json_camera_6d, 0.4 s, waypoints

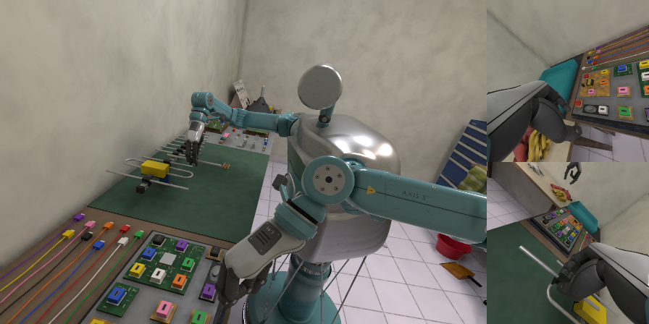R -184 -14 937, -14 89 44, -19 41 -89, 12, tips 15 32 124, 23 60 125, 6 60 125. L -2 209 398, -14 89 44, 82 -15 56, 21, tips 15 -22 124, 15 -72 125, 7 -43 74. Base. Camera 1376, 14 -89 -44
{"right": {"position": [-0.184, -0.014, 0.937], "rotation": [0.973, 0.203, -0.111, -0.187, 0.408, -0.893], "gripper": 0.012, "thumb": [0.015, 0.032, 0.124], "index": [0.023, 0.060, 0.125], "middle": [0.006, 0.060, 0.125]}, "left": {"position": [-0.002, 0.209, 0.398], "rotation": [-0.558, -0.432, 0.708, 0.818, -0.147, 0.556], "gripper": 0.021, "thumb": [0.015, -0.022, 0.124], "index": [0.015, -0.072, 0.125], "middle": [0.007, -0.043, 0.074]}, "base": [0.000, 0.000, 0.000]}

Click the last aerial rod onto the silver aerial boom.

{"right": {"position": [-0.277, -0.054, 1.036], "rotation": [0.973, 0.205, -0.111, -0.188, 0.411, -0.892], "gripper": 0.000, "thumb": [0.017, 0.053, 0.117], "index": [0.022, 0.048, 0.121], "middle": [0.006, 0.051, 0.121]}, "left": {"position": [-0.003, 0.210, 0.398], "rotation": [-0.559, -0.431, 0.708, 0.818, -0.147, 0.556], "gripper": 0.021, "thumb": [0.015, -0.022, 0.124], "index": [0.015, -0.072, 0.126], "middle": [0.007, -0.043, 0.074]}, "base": [0.000, 0.000, 0.000]}
